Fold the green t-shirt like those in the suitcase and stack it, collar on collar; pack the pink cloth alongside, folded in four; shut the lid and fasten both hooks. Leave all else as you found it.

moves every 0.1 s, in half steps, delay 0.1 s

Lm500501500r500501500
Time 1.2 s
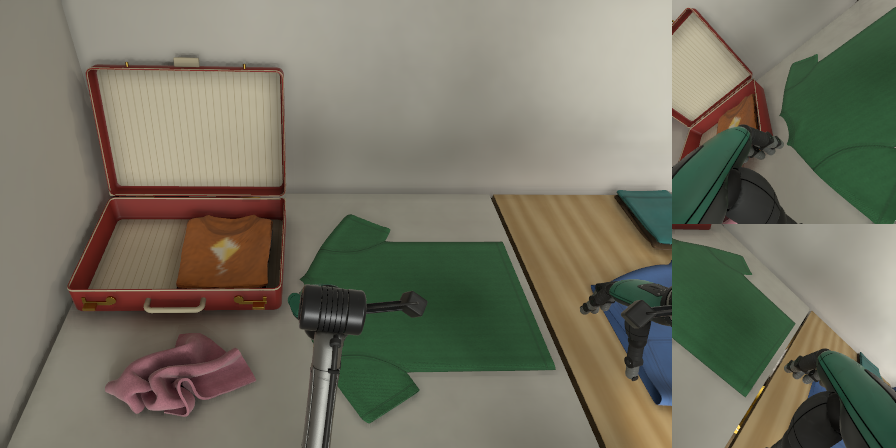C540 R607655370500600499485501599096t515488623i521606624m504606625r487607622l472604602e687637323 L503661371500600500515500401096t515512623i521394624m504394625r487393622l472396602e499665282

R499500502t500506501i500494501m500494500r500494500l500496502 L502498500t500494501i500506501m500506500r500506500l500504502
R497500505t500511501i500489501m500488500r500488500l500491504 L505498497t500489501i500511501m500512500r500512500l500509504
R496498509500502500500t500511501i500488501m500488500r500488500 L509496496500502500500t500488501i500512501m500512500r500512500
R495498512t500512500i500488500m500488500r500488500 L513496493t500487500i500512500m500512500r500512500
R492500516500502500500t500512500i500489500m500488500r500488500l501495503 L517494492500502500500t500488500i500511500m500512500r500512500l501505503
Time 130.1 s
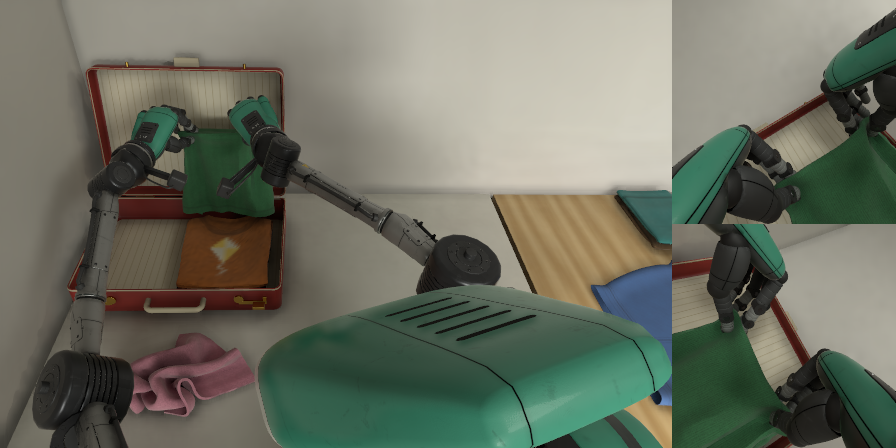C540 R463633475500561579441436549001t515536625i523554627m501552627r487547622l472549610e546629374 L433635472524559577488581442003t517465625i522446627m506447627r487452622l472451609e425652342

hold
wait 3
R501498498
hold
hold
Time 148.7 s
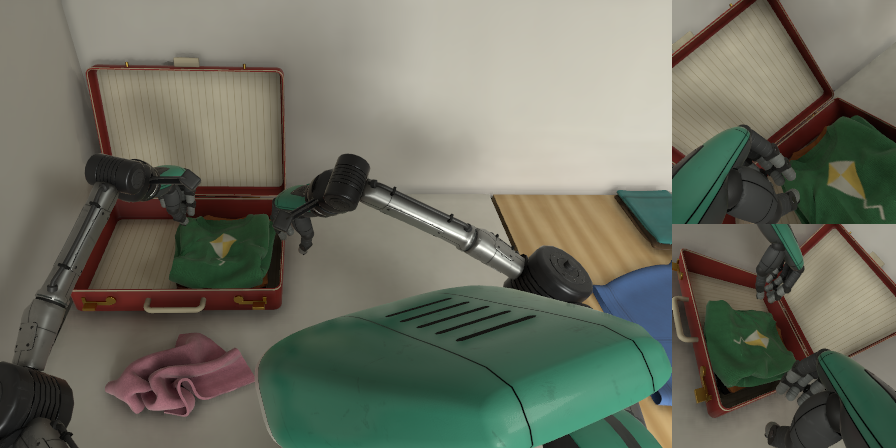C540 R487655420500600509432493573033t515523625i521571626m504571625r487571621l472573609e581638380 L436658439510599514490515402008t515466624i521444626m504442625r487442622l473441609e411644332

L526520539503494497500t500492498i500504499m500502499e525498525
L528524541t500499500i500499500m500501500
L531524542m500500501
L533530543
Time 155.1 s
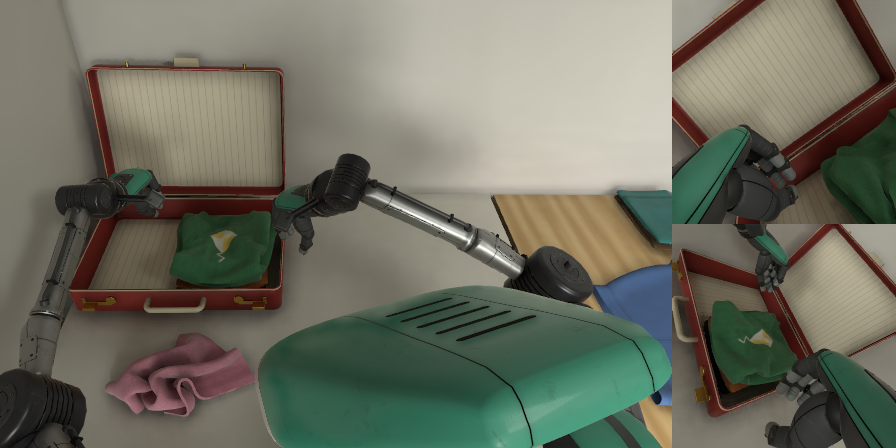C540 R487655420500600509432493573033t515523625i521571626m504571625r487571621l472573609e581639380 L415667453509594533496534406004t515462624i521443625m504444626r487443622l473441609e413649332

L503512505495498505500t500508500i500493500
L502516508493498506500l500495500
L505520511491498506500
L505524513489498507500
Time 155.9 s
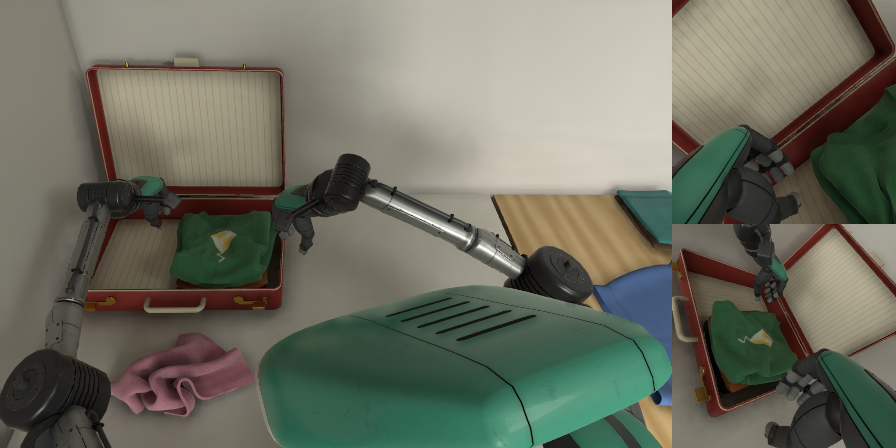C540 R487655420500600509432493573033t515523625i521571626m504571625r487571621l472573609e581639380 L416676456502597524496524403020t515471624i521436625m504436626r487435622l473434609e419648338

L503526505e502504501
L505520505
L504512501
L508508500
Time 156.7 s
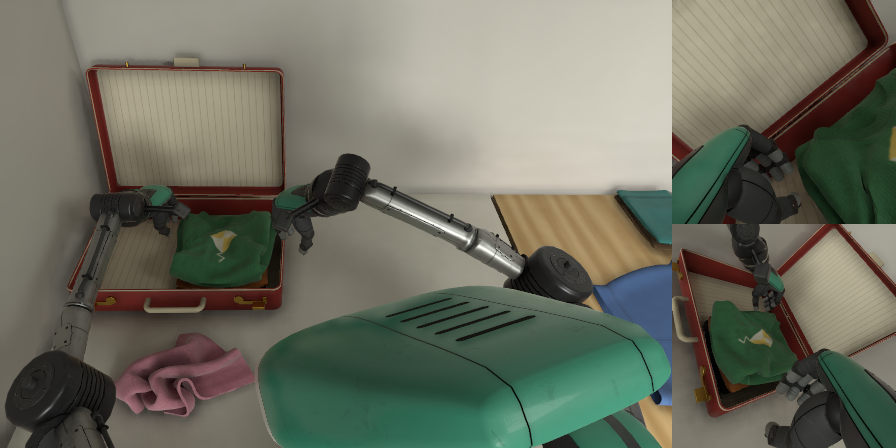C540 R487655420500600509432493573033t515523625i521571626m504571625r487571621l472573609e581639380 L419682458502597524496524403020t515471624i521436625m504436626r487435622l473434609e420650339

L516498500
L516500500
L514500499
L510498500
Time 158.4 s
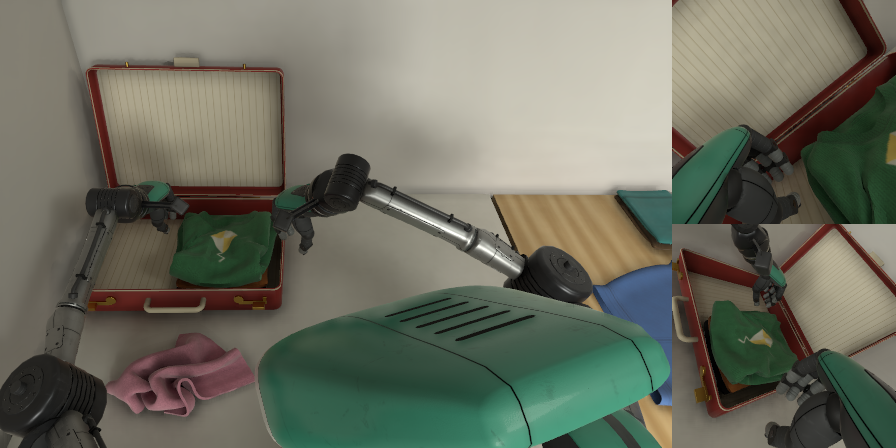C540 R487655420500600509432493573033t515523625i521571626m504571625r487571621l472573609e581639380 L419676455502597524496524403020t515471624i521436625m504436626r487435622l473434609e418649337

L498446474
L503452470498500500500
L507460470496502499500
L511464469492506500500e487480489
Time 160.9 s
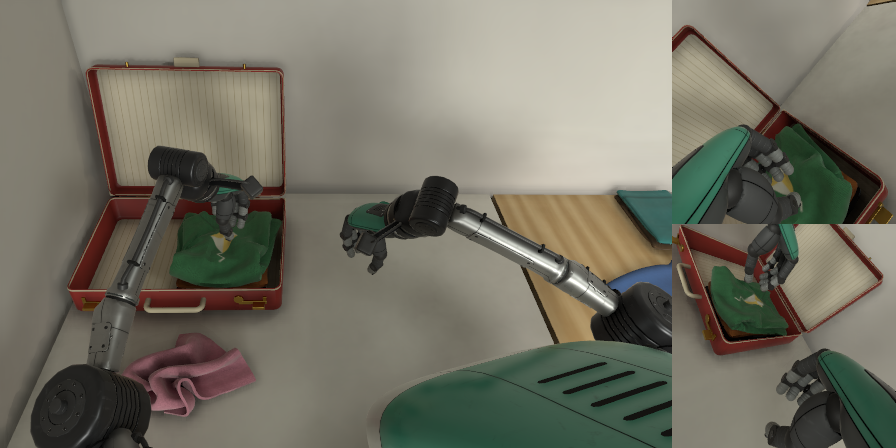C540 R517655408500600509437493578033t515523625i521571626m504571625r487571621l472573609e607639364 L459655426499600500472500404020t515471624i521436625m504436626r487435622l473434609e436639328

hold
hold
hold
hold
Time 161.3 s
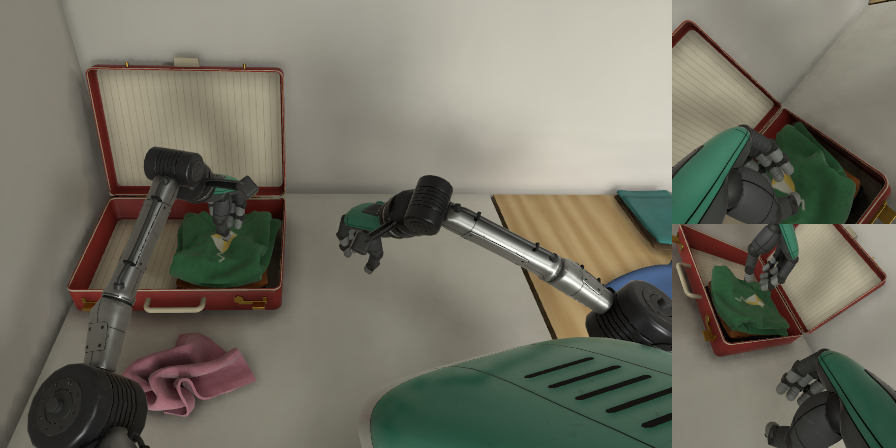C540 R516655409500600509437493578033t515523625i521571626m504571625r487571621l472573609e607639364 L458655427500600500472500404020t515471624i521436625m504436626r487435622l473434609e435639328

hold
hold
hold
R491500490498502500500t500503500i500497500m500498501r500498500l501497500 L494498491500498500500t500503500i500497500m500497500r500497500l500497500
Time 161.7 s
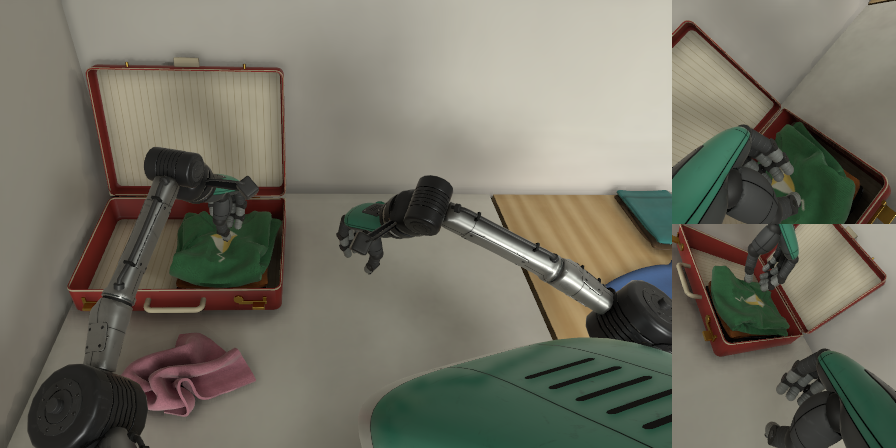C540 R515656409500600509437494578033t515523625i521571626m504571625r487571621l472573609e607639364 L458656427500600500472500404020t515471624i521436625m504436626r487435622l473434609e435639328

R481502482498506500500t500504499i500497499m500500501r500497500 L486500485500496500500t500505500i500495500m500495500r500495500l500495500
R468504471496510501500t501511498i500493499m500498500 L475502475500494500500
R458508461494512501500t500501500i500498500l500499500 L471502466500492500500
R449512453494514499500t500506499i500496500m500497499 L466504461500490500500
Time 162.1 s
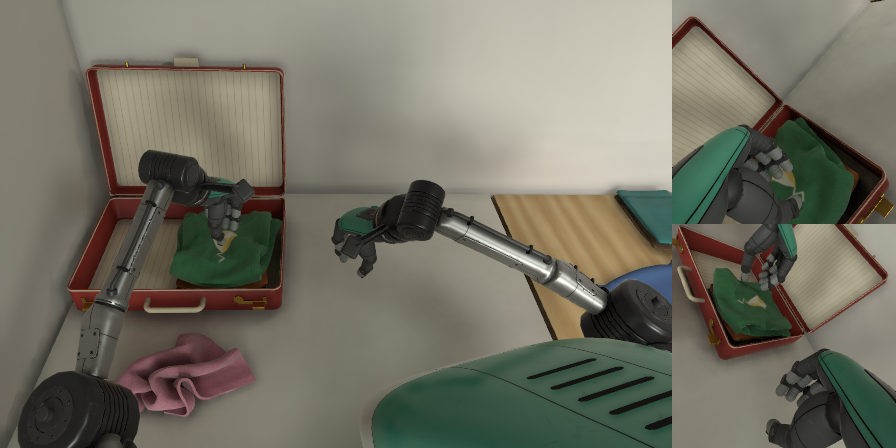C540 R512656406500600507441495580026t515528624i521567625m504570626r487568621l473570609e604638364 L456656424500600500475500403028t515475624i521432625m504431626r487431622l473429610e433639325

R445514452494516499500t499496501i500502500m500498500 L465504459500490500500
R443516452496516501500 L467508457500492500500
R444520454496518501500 L469508456
R444522456496518501500e444496497 L471510458500496498500
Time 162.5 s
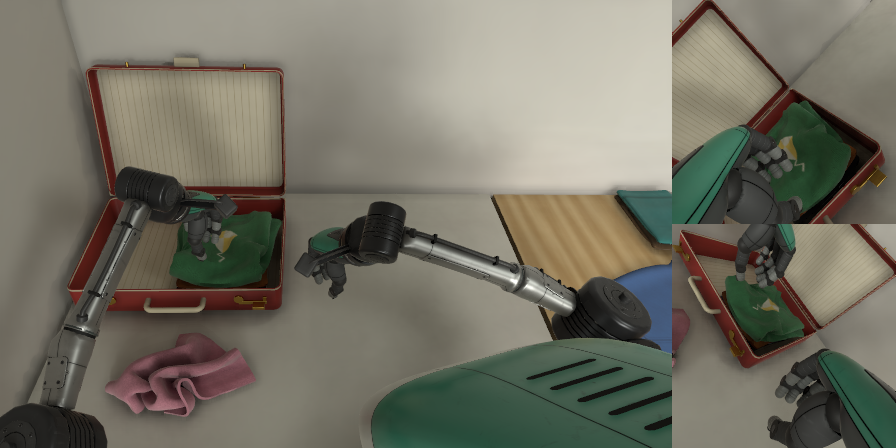C540 R501659396500600503450498587023t515528624i521566625m504567625r487568621l473570609e593638365 L448657415499600501481500402029t515475624i521431625m504431626r487430622l473429609e426642316

R445524458496518501500e443496493 L474510459
R447526457498518500500e440500490 L476514459
R445526458500518500500e439498488 L478516458
R445532460500518500500e441486485 L480524458498502500500
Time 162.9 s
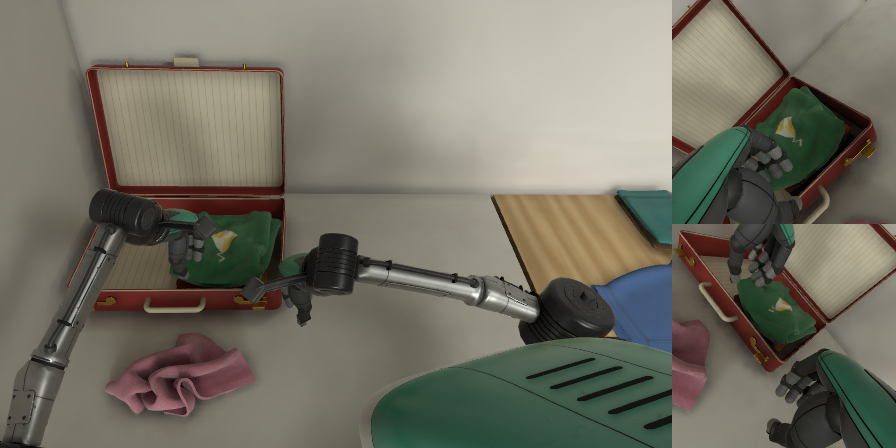C540 R489664386500600500462500593025t515527624i521567625m504567625r487568621l473570609e581638363 L443659406500600501483501401029t515475624i521431625m504431626r487430622l473429609e420643306

R446534464500518500500e444472483 L482528459498504500500
R449534467500518502500e446464480 L485528463500506500500
R454534470500516502500e450468479 L488530466500506500500
R466526479500512500500e458482481 L492524475500504500500
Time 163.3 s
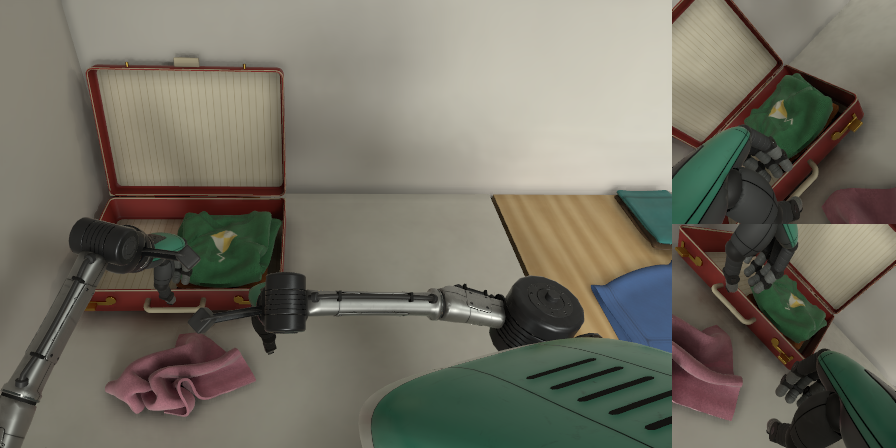C540 R477672378500600500475500597025t515527624i521567625m504567625r487568621l473570609e569633359 L439665398500600500481500402029t515475624i521431625m504431626r487430622l473429609e416643296

R478516487500508500500 L496516483500504500500
R490508492 L498508490
R498502499500502500500
R500500500
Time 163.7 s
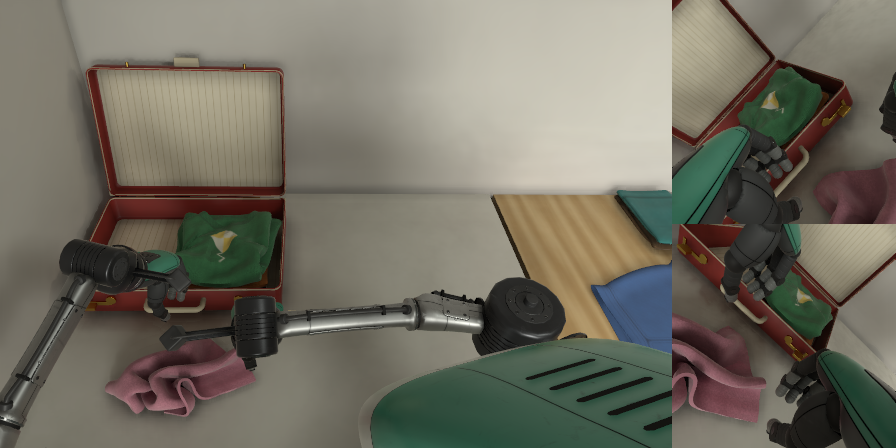C540 R472676375500600500482500598025t515527624i521567625m504567625r487568621l473570609e562631356 L437669393500600501478501402029t515475624i521431625m504431626r487430622l473429609e415643290

hold
Rt500497500i500502500m500502500r500502500l500502500
R500506498500498500500
R497512497500494500500
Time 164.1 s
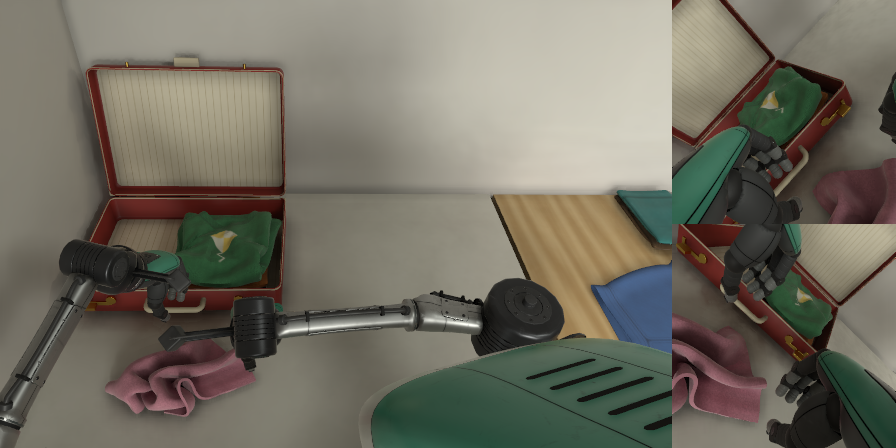C540 R472676375500600500482500598028t515526624i521568625m504568625r487569621l473571609e562631356 L437669393500600500478500402029t515475624i521431625m504431626r487430622l473429609e415643290

R494522493500492500500
R492528494500492500500
R492532494500492500500
R493532496
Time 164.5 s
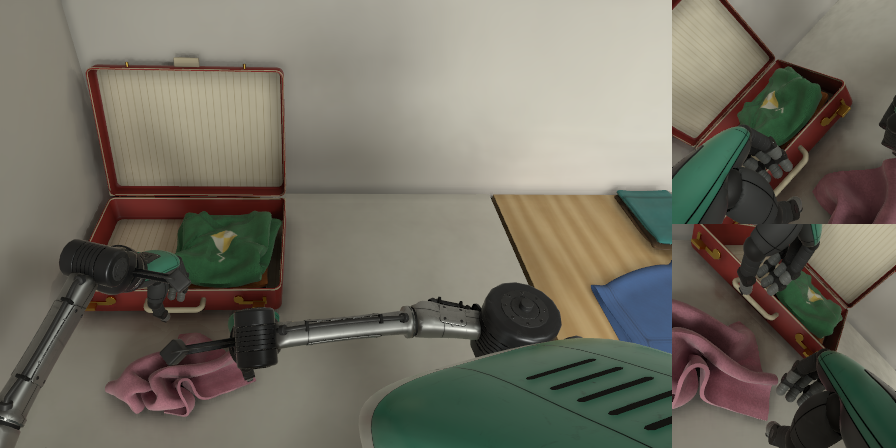C540 R470681374500600500476500597030t514524624i521569625m504569625r487570621l473572609e562634356 L437669393500600500478500402029t515475624i521431625m504431626r487430622l473429609e415643290

R492530500
R492528502
R493520506
R494512508
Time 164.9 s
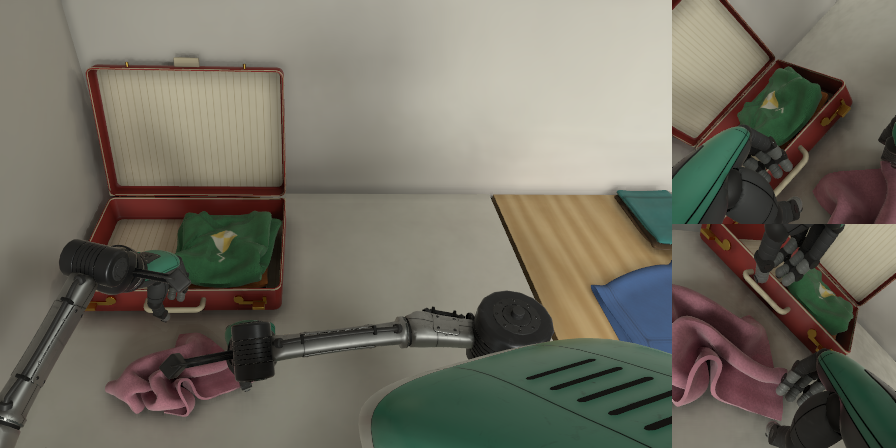C540 R469688374500600500475500597030t514524624i521569625m504569625r487570621l473572609e561637356 L437669393500600500478500402029t515475624i521431625m504431626r487430622l473429609e415643290

R493506512
R493504512
R496504509
R499506504
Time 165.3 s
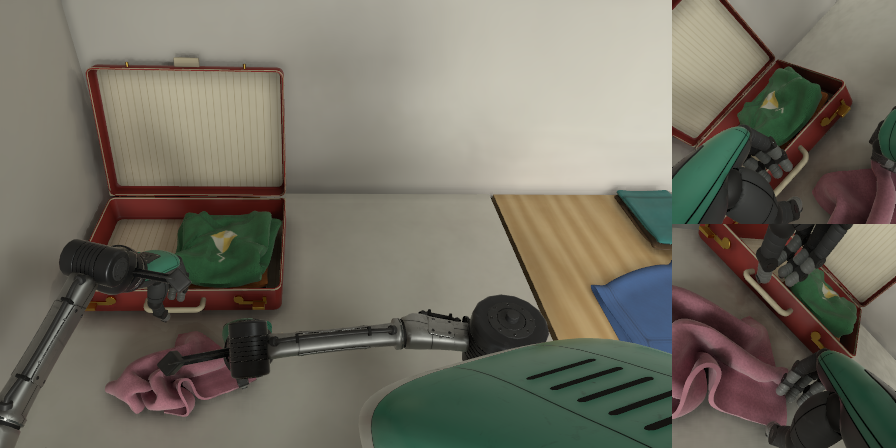C540 R467689376500600500475500597030t514524624i521569625m504569625r487570621l473572609e559638355 L437669393500600500478500402029t515475624i521431625m504431626r487430622l473429609e415643290

R499506502
R500504500
R500502500
hold
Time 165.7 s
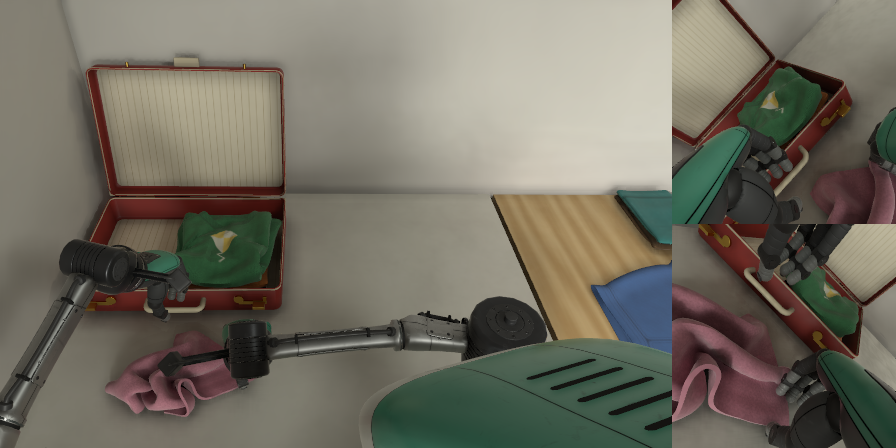C540 R467690376500600500475500597030t514524624i521569625m504569625r487570621l473572609e559639355 L437669393500600500478500402029t515475624i521431625m504431626r487430622l473429609e415643290

Ri501500501
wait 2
R500502500i500501500
R498504500
R498506499
R498506499
Ri500502500m500501500
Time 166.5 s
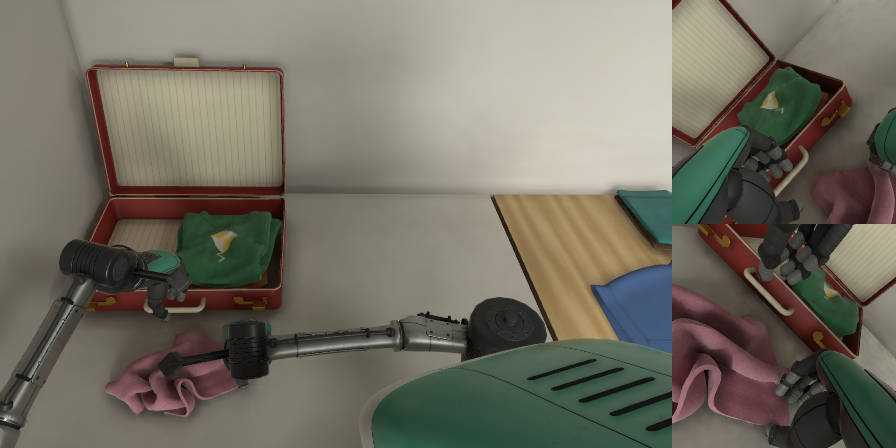C540 R467691377500600500475500597030t514524624i521568625m504569625r487570621l473572609e559639355 L437669393500600501478500402029t515475624i521431625m504431626r487430622l473429609e415643290

Rt501500500
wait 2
Rt500505500i500497500m500496500r500495500l500495500
R498504500
Ri500496500l500495500
Rt500504500i500496500m500496500r500495500l500495500
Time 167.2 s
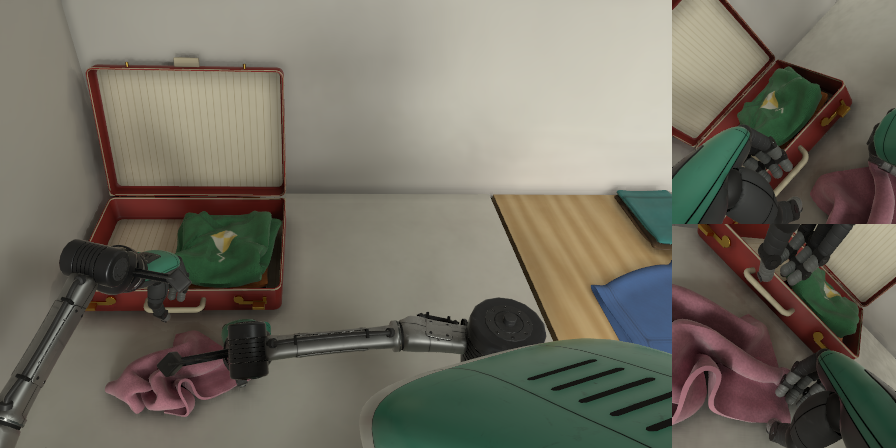C540 R466691377500600500476500597023t515528624i521566625m504566625r487565621l472568609e558639355 L437669393500600500478500402029t515475624i521431625m504431626r487430622l473429609e415643290

Rt500504500l500495500
Ri500496500m500496500r500495500l500495500
Rt500504500i500496500m500496500r500495500l500495500
Rt500504500r500495500l500495500
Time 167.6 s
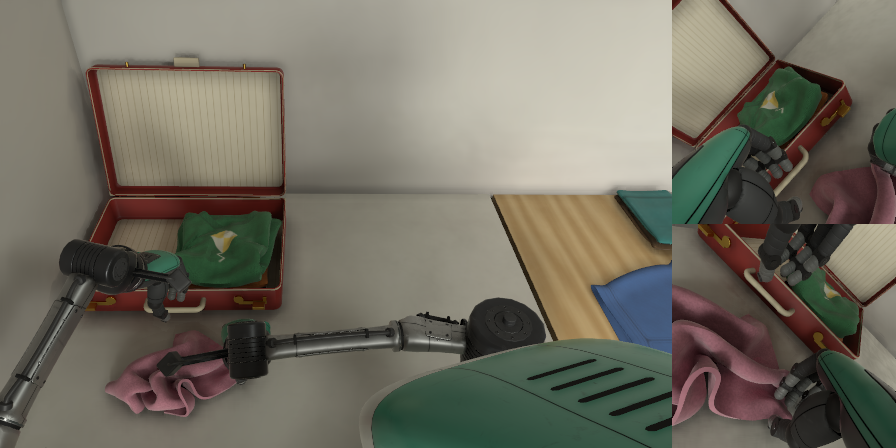C540 R466691377500600500475500597016t515532624i521563625m504562625r487560621l472562609e558639355 L437669393500600500478500402029t515475624i521431625m504431626r487430622l473429609e415643290

Rt500504500i500496500m500496500r500495500l500495500
Rt500504500i500496500m500496500r500495500l500495500
Rt500505500i500496500r500495500l500495500
Rt500505500i500495500m500496501r500495500l500495500
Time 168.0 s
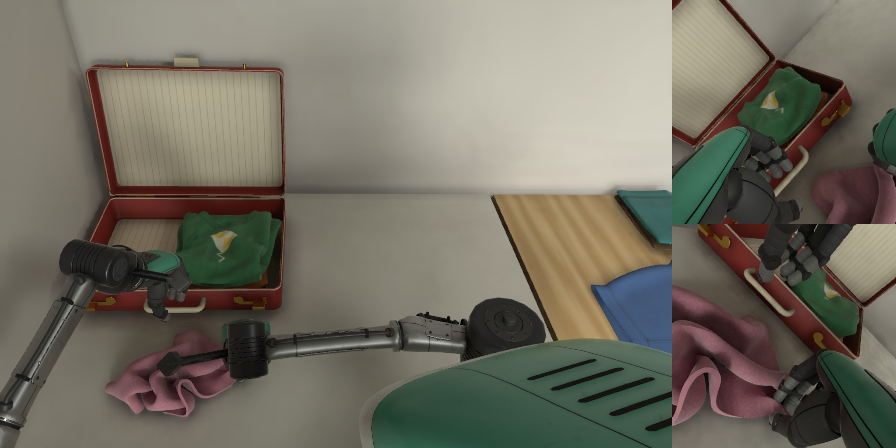C540 R466691377500600500475500597008t515536625i521559625m504558625r487554622l472556609e558639355 L437669393500600500478500402029t515475624i521431625m504431626r487430622l473429609e415643290

Rt500506500i500495500m500496501r500495500l500495500
Rt500507499i500494500m500495500r500495500l501496500
Rt500509499i500496499m500494499
Rt501504499i500498499m500493499
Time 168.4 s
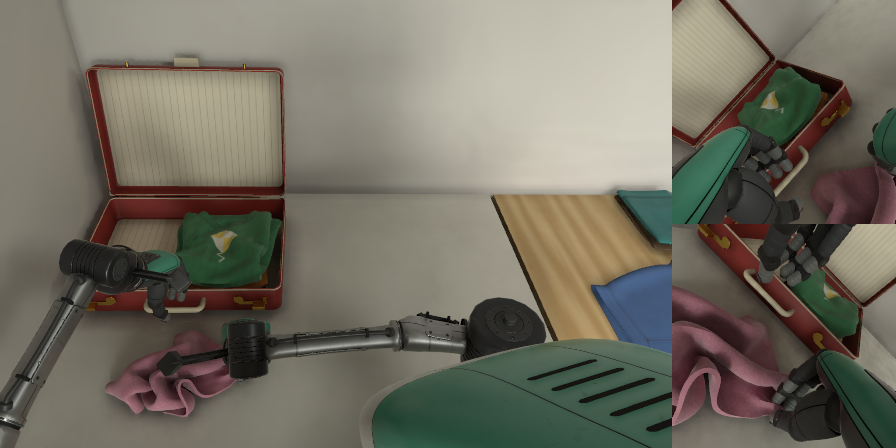C540 R466690377500600500475500597003t514537626i521557627m504555626r487548622l472550609e558639355 L437669393500600501478500402029t515475624i521431625m504431626r487430622l473429609e415643290

Rm500495499l500499500
Rt502519493i500488496m501495497
Rt504533485i499481493m501492495
Rt506543476i498476489m501489493
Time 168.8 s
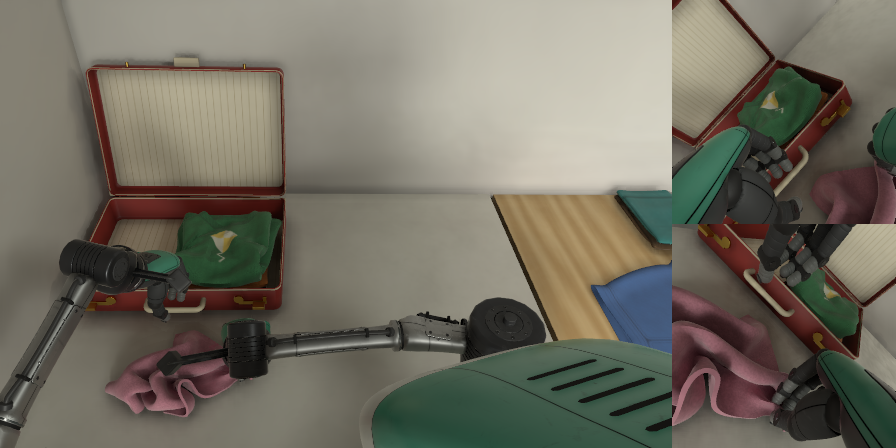C540 R466690377500600500475500597001t514538625i521555626m504553626r487547622l473549609e558639355 L437669393500600500478500402029t515475624i521431625m504431626r487430622l473429609e415643290

hold
hold
R498506500
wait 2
Rt505540478
R499506502
hold
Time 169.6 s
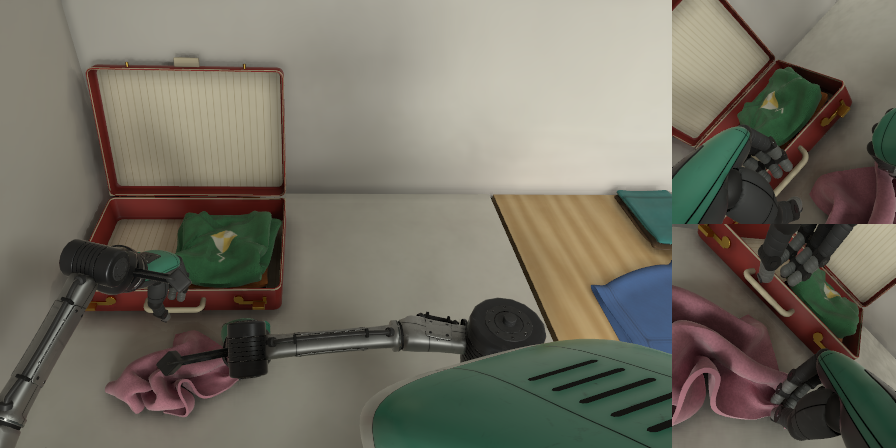C540 R466690377500600500475500597000t515540625i522555626m504554626r487547622l472549609e558639355 L437669393500600501478500402029t515475624i521431625m504431626r487430622l473429609e415643290

hold
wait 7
R502500500500498500500e505492503 L500504500
R505494495500496500500 L500510500500498500500
R508484490500492500500 L500516500500496500500
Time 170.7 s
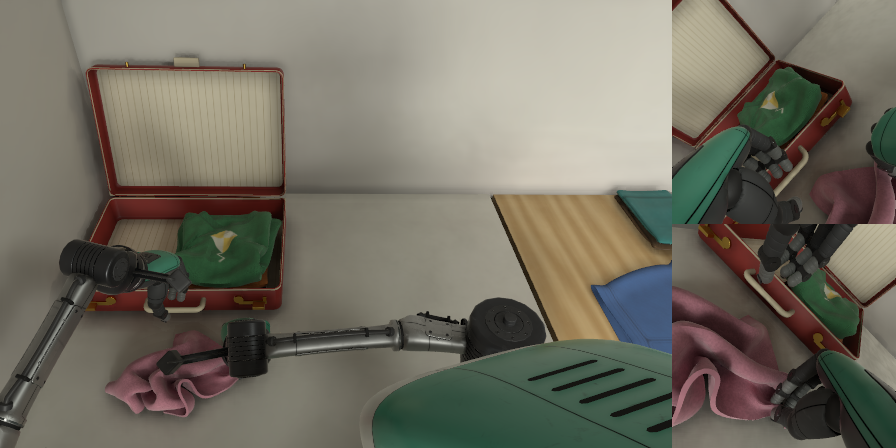C540 R466690377500600500475500597000t515541625i522555626m504554626r487547622l472549609e559638355 L437669393500600501478501402029t515475624i521431625m504431626r487430622l473429609e415643290

R511476487500490500500 L501518498500494500500
R515478484500488500500 L501520498500494500500
R517484484500488500500 L501524498500494500500
R517488484500488500500 L501524498500494500500
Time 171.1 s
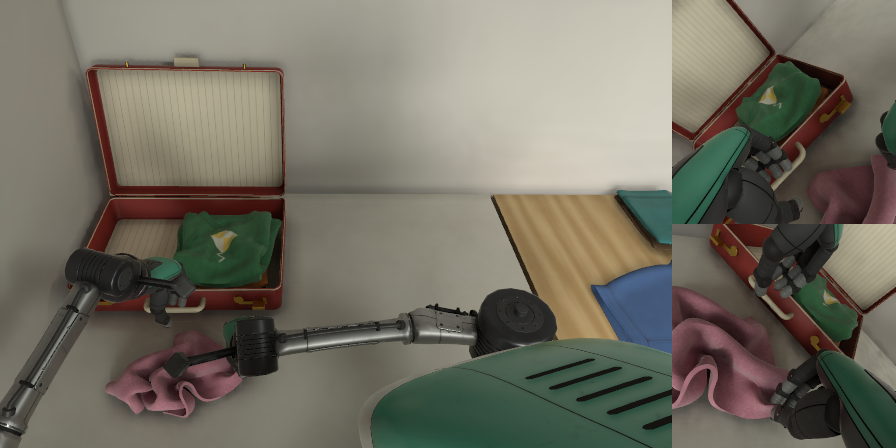C540 R468686375500600500468500595000t516541625i522555626m504554626r487547622l472549609e562636357 L437673393500600501482501402029t515475624i521431625m504431626r487430622l473429609e414644289

R517490484500486498500 L501522498500494500500
R517492484500486498500 L501522498500494500500
R519492483500486500500 L504522499500494500500
R519494483498486500500 L502522500500494500500
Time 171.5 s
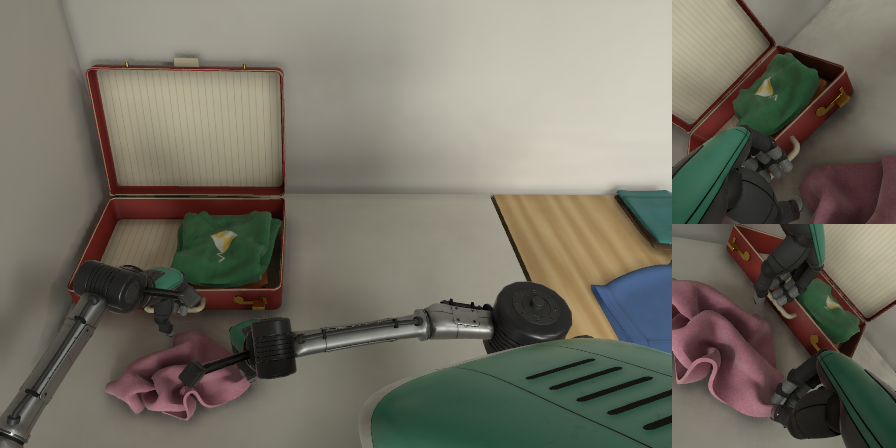C540 R472684371500600501459500591000t516541625i522555626m504554626r487547622l472549609e568636359 L438678393500600500486500401029t515475624i521431625m504431626r487430622l473429609e414644287

R519496485498488500500 L503522497
R516498488500490500500 L501518498500496500500
R510500491500492500500 L501510498
L501504498
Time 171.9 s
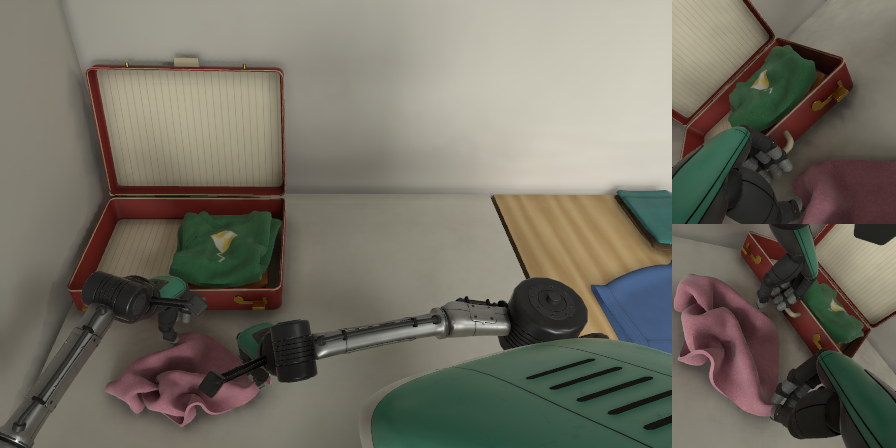C540 R476683368499600500451499587000t516541625i522555626m504554626r487547622l472549609e573636361 L438683392500600500489500401029t515475624i521431625m504431626r487430622l473429609e414645287

L500502500
hold
hold
L502504500500496500500
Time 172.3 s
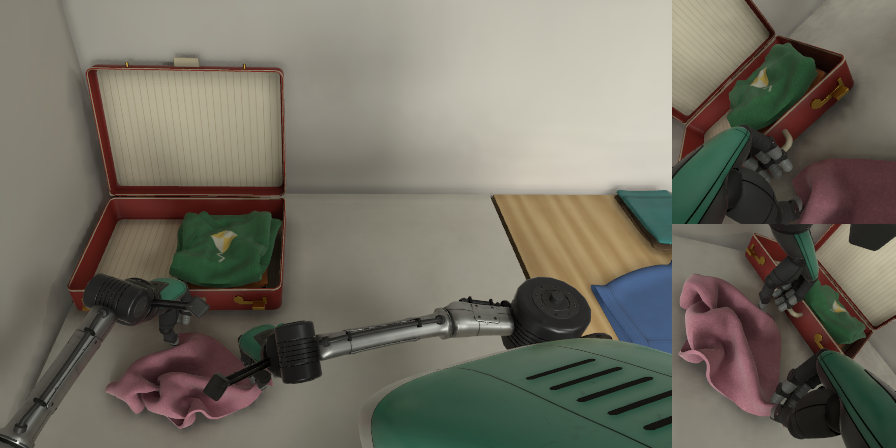C540 R476683368500600500449500586000t516541625i522555626m504554626r487547622l472549609e574636361 L438683392500600500490500401029t515475624i521431625m504431626r487430622l473429609e414645287

L502510501500492500500
L503516503500492500500
L502520501500492500500
L502522500500492500500
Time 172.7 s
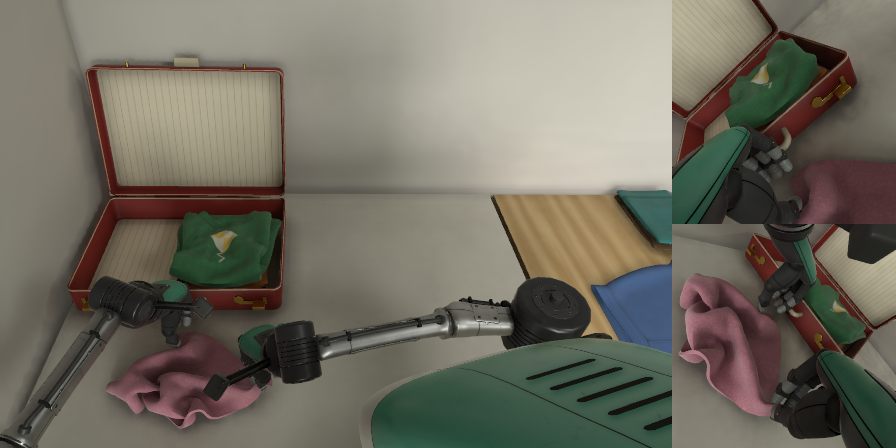C540 R476683368500600500449500586000t516541625i522555626m504554626r487547622l472549609e574636361 L439686393500600500494500400029t515475624i521431625m504431625r487430622l473429609e414646287

L502524500500494500500
L502526500498496500500m500496500
R500500502 L500524500m500494501
L500520500
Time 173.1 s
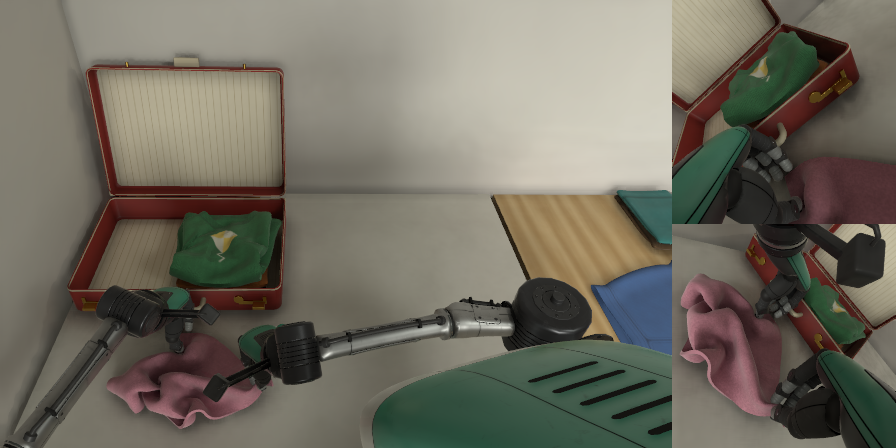C540 R476683367499600500449499586000t516541625i522555626m504554626r487547622l472549609e574636361 L439689392500600502499502400027t515475624i521431625m504436624r487430622l473429609e414646286

Lm499491502
Lm499491502
Lm499490502
hold
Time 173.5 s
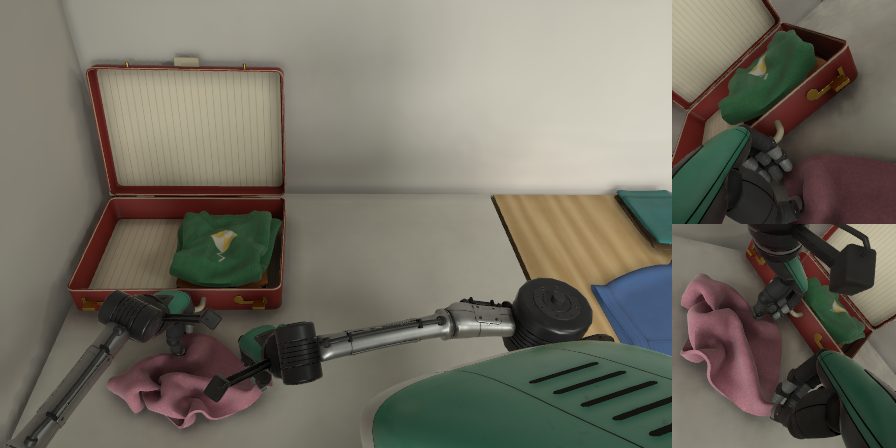C540 R477683367499600500449500586000t516541625i522555626m504554626r487547622l472549609e574636361 L439690392499600503499503400028t515475624i521431625m504434624r487430622l473429609e414646285

Lm500491502
hold
Lt500497500i500504500m500501501r500504500l500504500
Lt500496500i500505500m500505500r500505500l500505500
Lt500496500m500506499r500505500l500505500
